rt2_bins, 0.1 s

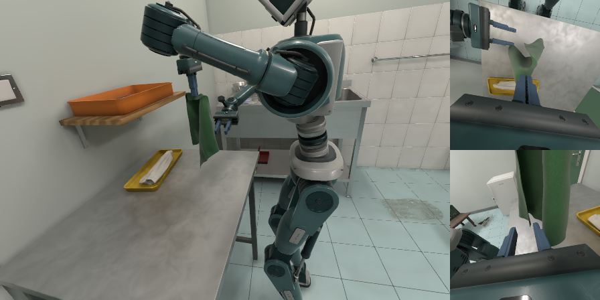R 337 -40 1020, 1 95 -31, 100 -1 1, 34. L 403 26 1201, 0 -1 -100, 2 100 -1, 2. Base. Camera 55 773 1330, 29 -86 -42, -96 -27 -10

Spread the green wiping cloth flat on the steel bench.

0 128 135 127 128 128 128 177 128 128 128 128 128 128 253 128 128 128
